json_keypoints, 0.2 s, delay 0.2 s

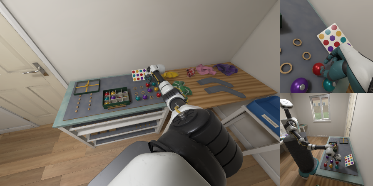R 520 -585 83, 0 0 -100, 100 -8 0, 8, tips 15 31 125, 15 63 125, 6 44 74, -10 40 66, -21 39 60. Base. Head -42 49. Camera 50 -59 717, 49 -44 -75, -67 -74 0
{"arm": {"points": [519.1, -585.7, 202.7, 506.0, -584.0, 82.6, 533.5, -586.2, 82.7], "thumb": [15.0, 30.7, 124.7], "index": [15.4, 63.1, 125.4], "middle": [6.4, 43.6, 74.3], "ring": [-9.8, 40.2, 66.4], "little": [-21.3, 38.8, 59.6]}, "base": [0.0, 0.0, 0.000], "head": [-0.732, 0.851]}

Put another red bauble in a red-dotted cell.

{"arm": {"points": [519.5, -585.2, 199.5, 506.5, -584.2, 79.4, 533.7, -586.4, 79.5], "thumb": [15.1, 30.9, 124.3], "index": [14.9, 62.3, 125.2], "middle": [6.2, 43.7, 74.1], "ring": [-9.9, 40.3, 65.9], "little": [-20.7, 39.0, 59.0]}, "base": [0.1, 0.0, 0.000]}
